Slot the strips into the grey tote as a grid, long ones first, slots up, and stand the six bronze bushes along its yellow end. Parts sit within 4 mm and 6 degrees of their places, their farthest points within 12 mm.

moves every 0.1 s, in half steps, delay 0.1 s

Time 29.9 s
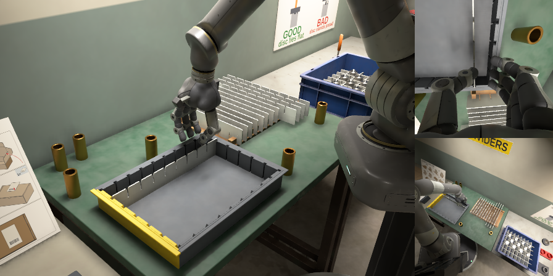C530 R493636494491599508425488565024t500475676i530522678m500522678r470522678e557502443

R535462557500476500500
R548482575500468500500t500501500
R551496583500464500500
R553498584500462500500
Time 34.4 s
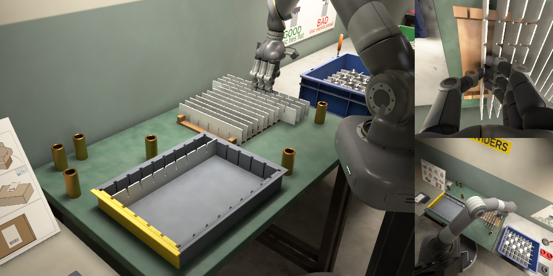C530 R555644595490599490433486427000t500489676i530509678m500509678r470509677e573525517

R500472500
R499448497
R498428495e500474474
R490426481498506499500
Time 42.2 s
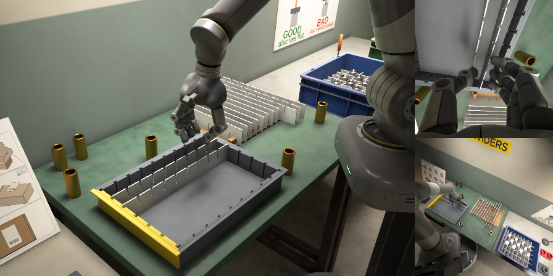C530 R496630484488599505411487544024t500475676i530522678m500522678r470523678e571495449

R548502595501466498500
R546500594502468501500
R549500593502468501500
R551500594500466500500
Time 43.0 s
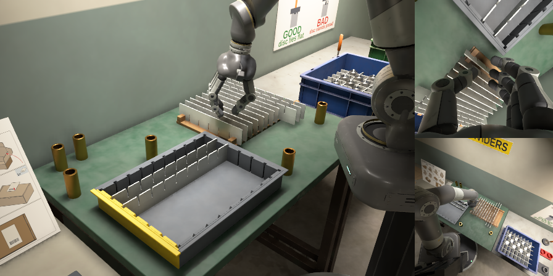C530 R518630525487599500401487495024t500475676i530522678m500522678r470523678e573496468

R546500594500466500500e488516547
R547502592500468500500
R549500593500468500500
R548500595502468501500
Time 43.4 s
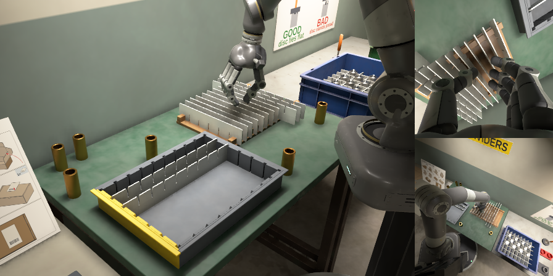C530 R529630545487599495405487471024t500475676i530522678m500522678r470523678e571500479

R548500595502466501500
R549500593500466500500
R547500592500468500500
R546502594502468501500
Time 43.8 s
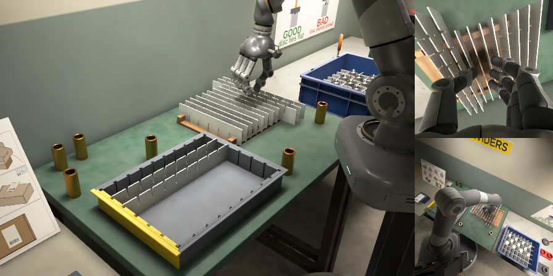C530 R539630566488599492416486448024t500475676i530522678m500522678r470523678e572506494

R547502592502468501500
R544504584502470501500
R536512571502476501500
R527518552500482500500
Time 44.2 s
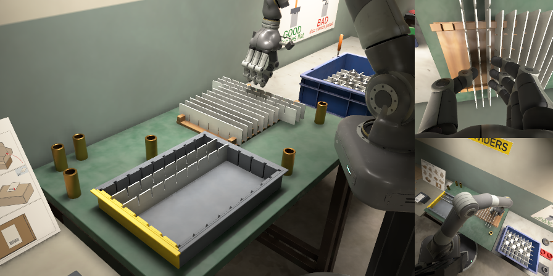C530 R549632584490599490430486430024t500475676i530522678m500522678r470523678e575515507

R516518530500490500500
R507516514502496501500
R501510503
hold
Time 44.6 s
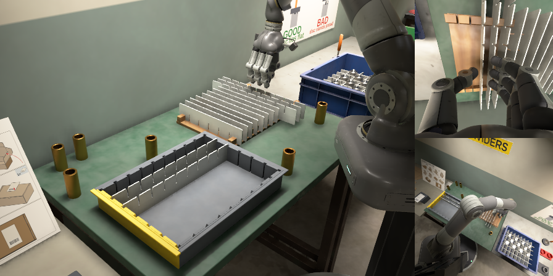C530 R551635589490599489433486427024t500475676i530522678m500522678r470523678e575518512

hold
hold
R496514500t500505500i500495500m500495500r500496500
R491528501
R493534501t500505500i500495500r500496500
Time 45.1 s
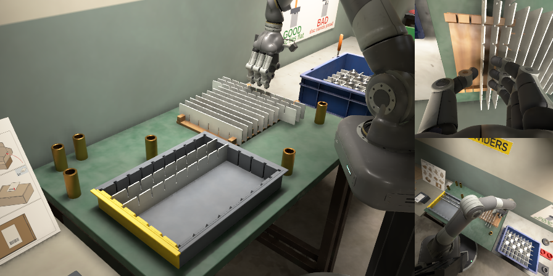C530 R551637589490599490433486427020t500477676i530521678m500520678r470521678e574520513

R497530503500498500500t500505500i500495500m500495500r500496500
R501524503t500505500i500495500m500495500r500496500
R502518501t500505500i500495500m500495500r500496500
R500508500t500505500i500495500m500495500r500496500
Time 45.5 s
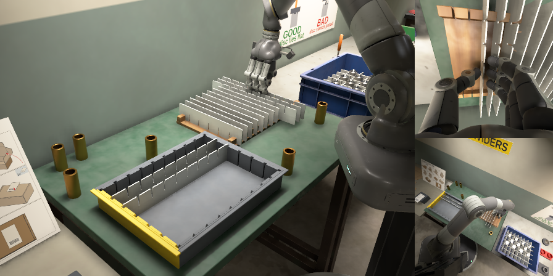C530 R550644589490599489434486427009t500483676i530515678m500514678r470516678e574522515

Rt500505500i500495500m500495500r500496500
R499500497t500505500i500495500m500495500r500496500
Rt500505500i500495500m500495500r500496500
Rt500499500i500499500m500500499r500496501
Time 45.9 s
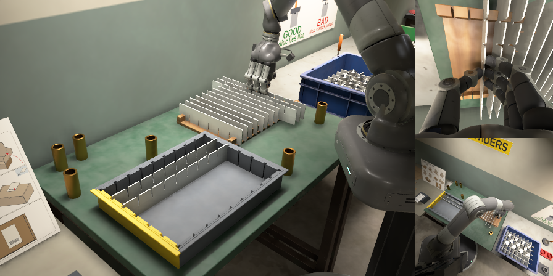C530 R550644589490599490434486426000t500487676i530510679m500510679r470512678e574522515

Rt500499499m500500499r500495500
Rt500510495i500494497m500494497r500497498
R500498500t500519491i500490495m500489496r500494496
R500488500t500526487i500486494m500486495r500491495
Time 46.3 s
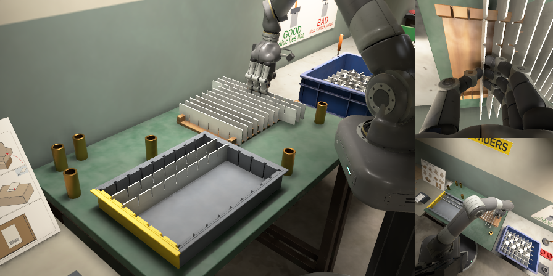C530 R550644589490599490434486426000t500487676i530509678m500509678r470509678e574522515

R500472500t500524488r500490495e494490487
R500450500e497482480
R497432497
R493426484501494498500
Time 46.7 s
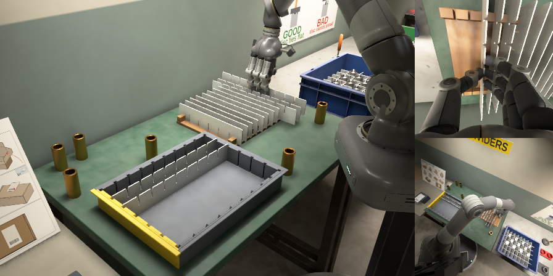C530 R550636589490599490434486426000t500489675i530508678m500509678r470509677e574518511

R484434464501488498500
R471456437498480499500
R464480417498472499500
R460494406499470497500
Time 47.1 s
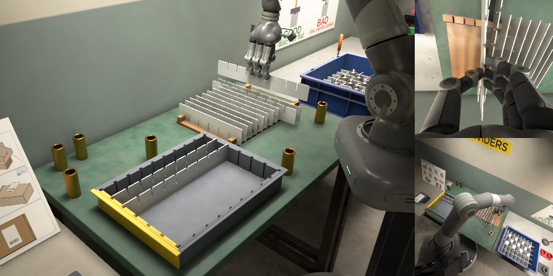C530 R545624579492599489443486419000t500489675i530508678m500509678r470510677e575509500

R457498403499468497500
R459498404500468500500
R459500404500468500500
R461500405498468499500
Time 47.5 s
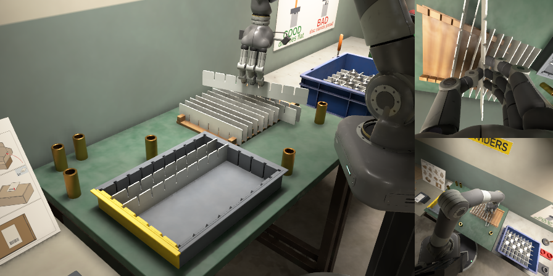C530 R536624558495599488464488408000t500489675i530508678m500509678r470510677e576503489

R457500403498468499500i500488495m500486494r500489495
R459500404499468497500
R459498404501470498500
R457498403500470500500
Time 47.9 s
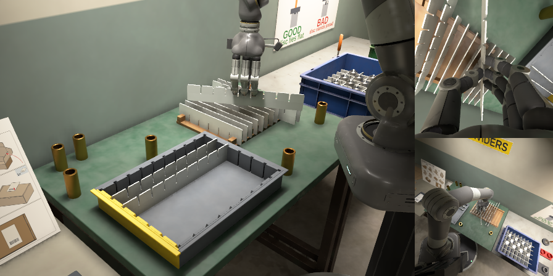C530 R527624536500599488487488402000t500489675i530508678m500509678r470509677e576498479

R459500404498468499500
R461500405498468499500
R459500404500468500500
R459500402500468500500
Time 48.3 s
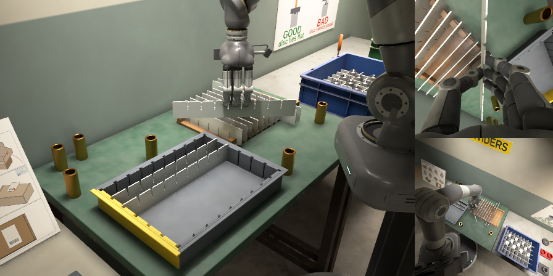C530 R518624515503599488511488401000t500489675i530508678m500509678r470509677e577496471

R459498404500470500500
R459500404500470500500
R459500404500468500500
R459500404498468499500
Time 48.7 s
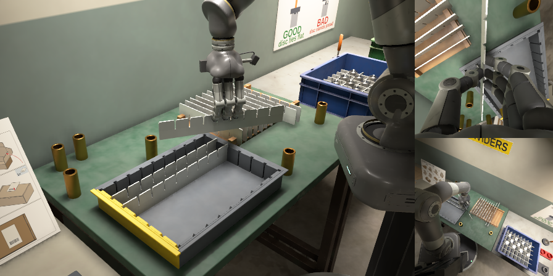C530 R509624494506599490534489407000t500489675i530508678m500509678r470509677e575495466

R459500404498470499500
R459500404500470500500
R461498405500468500500t500522489m500485493
R462500407500468500500
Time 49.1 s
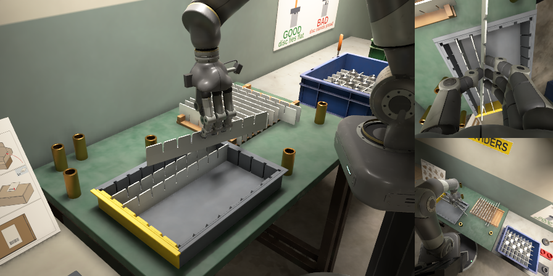C530 R500624472509599492556489418000t500489675i530508678m500509678r470509677e571496462

R463502414500472500500
R469508427500478500500
R477514445499482502500
R487518469499490502500
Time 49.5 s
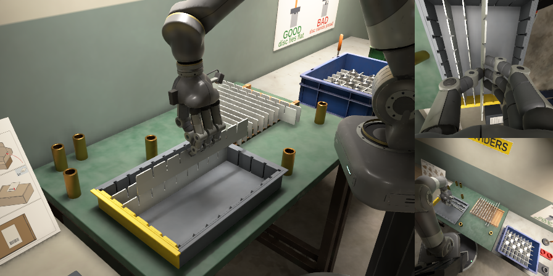C530 R492625455511599495571489430000t500489675i530508678m500508678r470509677e564498459

R496518490500496500500
hold
R500502500
R500500500499500502500
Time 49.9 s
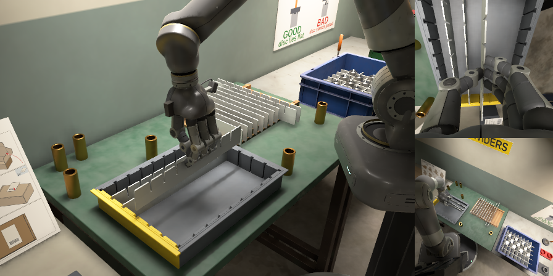C530 R491628452511599495573489433000t500489675i530508678m500508678r470509677e562499459

hold
hold
R500502500499502497500
R502506501497504497500
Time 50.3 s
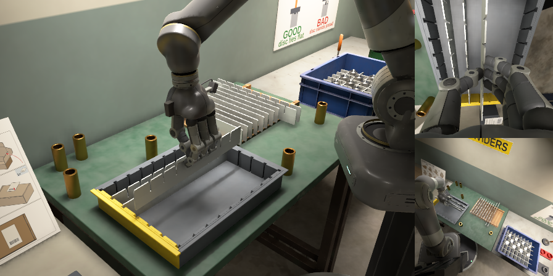C530 R491628452510599495573489433000t500489675i530508678m500508678r470509677e562500459

R501510503499504497500
R500512500
R500514500
R500516500
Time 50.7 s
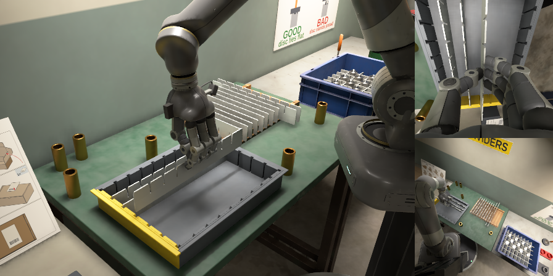C530 R491631452512599494571487431000t500489675i530508678m500508678r470509677e560501460

R500516500
R499514497
R497506497
R496502494e495502491
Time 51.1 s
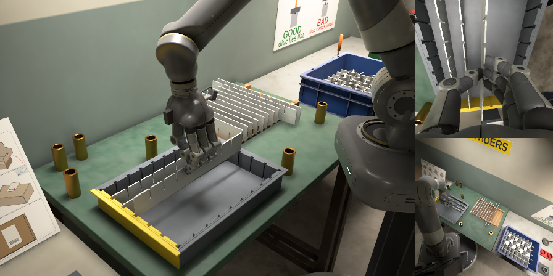C530 R491634452512599494571487431000t500489675i530508678m500508678r470509677e558502460

R497502497497500501500
R498506499497500503500
R500508500496500505500
R500508500
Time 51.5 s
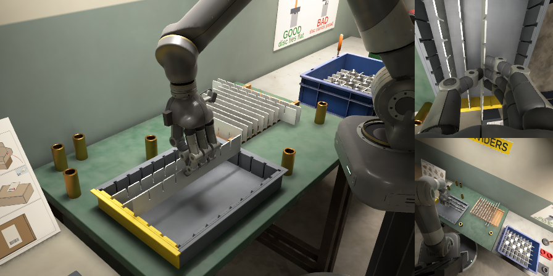C530 R491635452511599492572487431000t500489675i530508678m500508678r470509677e558502460

R502508501
R502512501
R502522501m500484493
R500532500
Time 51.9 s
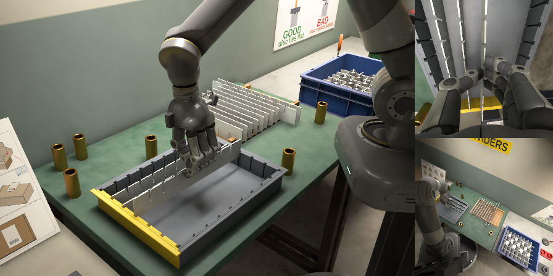C530 R491637452510599491572487432000t500489675i530508678m500508678r470509677e557502461

R498536499500500500500
R500532500
R501526498
R499520497
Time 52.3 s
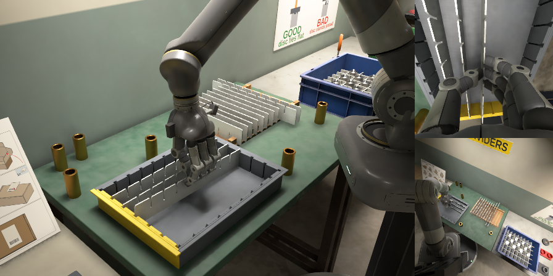C530 R491644452509599491572487432000t500489675i530508678m500508678r470509677e553505462

hold
hold
hold
Rt500516493i500491497m500488495r500492497
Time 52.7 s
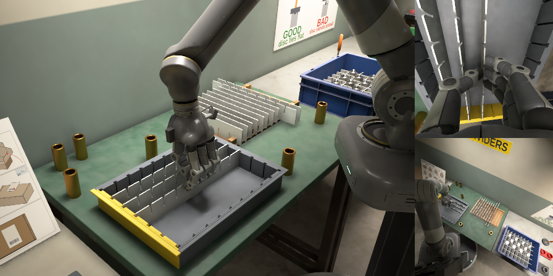C530 R491646452510599492572487431000t500488676i530508678m500509678r470510678e552505462

R502502501t500506498i500497499m500496498r500497499
R502500501t500499500i500501500m500501500r500501500
R500498500t500498500i500502500m500502500r500502500
R500486500t500497500i500503500m500503500r500503500
R501470503t500496500i500504500m500504500r500504500
R504448510500502500500t500488500i500512500m500511500r500511500
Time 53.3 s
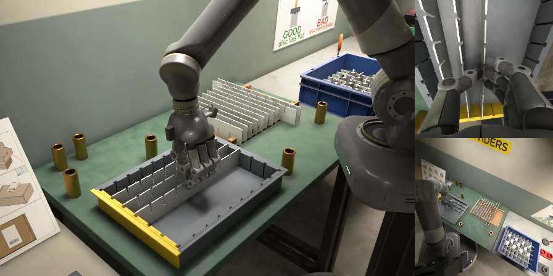C530 R491643452509599491572487432004t500485676i530511679m500512678r470513678e554504462

R510434523500508500500t500490500r500509500
R522444554500518500500m500508500
R535464581498526499500r500503500
R541484598498532499500
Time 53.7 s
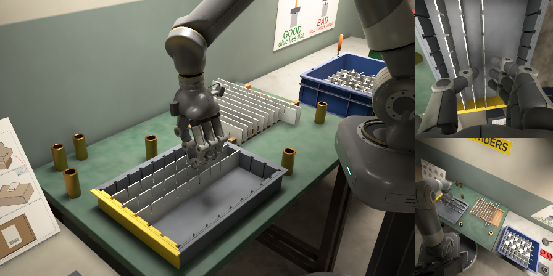C530 R496631463508599490563487423023t500476676i530522679m500522678r470522678e565498463

R543496603500534500500
R544500601501534498500
R542500601501534498500
R541500602500536500500
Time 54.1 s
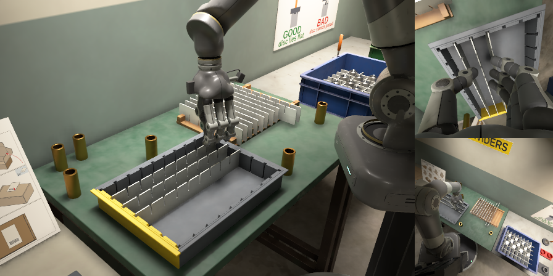C530 R505630485505599488541487410024t500475676i530522679m500522678r470522678e571497467

R543500603500534500500
R544500601501534498500
R542500601501534498500
R542500601500534500500
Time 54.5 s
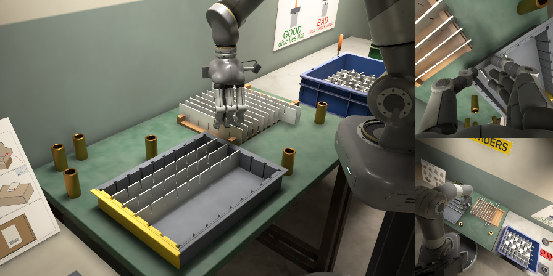C530 R515630508502599486515486402024t500475676i530522679m500522678r470522678e574497473

R543500603500534500500
R543500603501534498500
R542500601503534499500
R542500599502534501500
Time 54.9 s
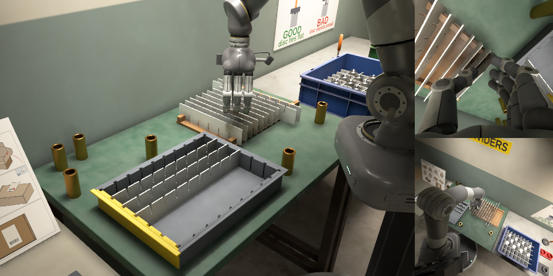C530 R524630530499599486489486402024t500475676i530522679m500522678r470522678e575500481

R544500601500534500500e494518536
R541500602500534500500
R540502600502534501500
R544500600502534501500
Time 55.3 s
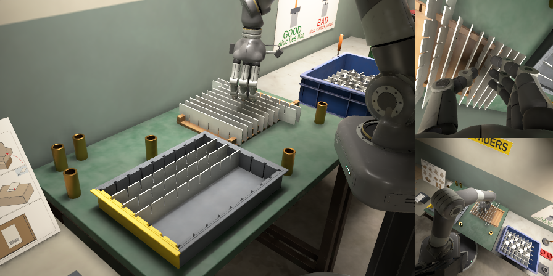C530 R533630553495599487464486408024t500475676i530522679m500522678r470522678e574504491

R544500601500534500500
R541502598500534500500
R538504593502532501500
R533510578503526499500
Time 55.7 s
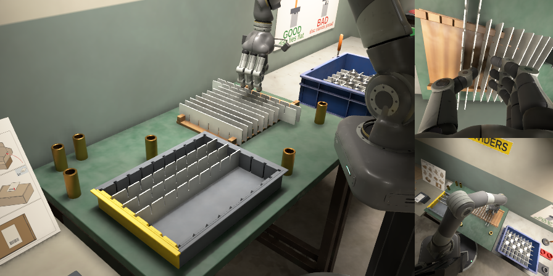C530 R542631574491599488441485420024t500475676i530522679m500522678r470522678e574511502

R526518560503520499500
R514522536502512501500
R507518516502506501500
R501510503
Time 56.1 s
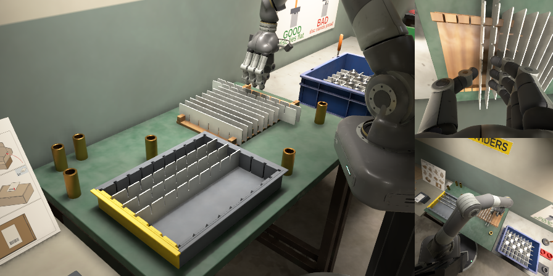C530 R546635583490599489433486427024t500475676i530522679m500522678r470522678e574516508

R500502500
hold
hold
R496514500t500505500i500494499m500495500r500496500
R491528501
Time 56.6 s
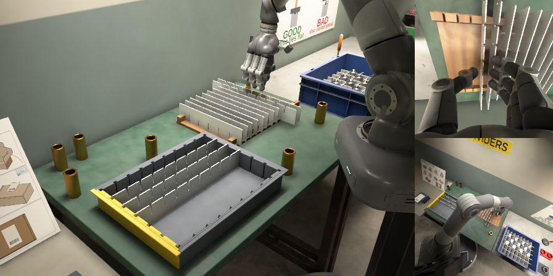C530 R546636584491599490433486427024t500475676i530522679m500522678r470522678e573517509

R493534501t500505500i500494500m500495500r500496500
R497530501t500505500i500495500m500495500r500495500
R499524502t500505500i500495500m500495500
R501518503t500505500i500495500m500495500r500495500
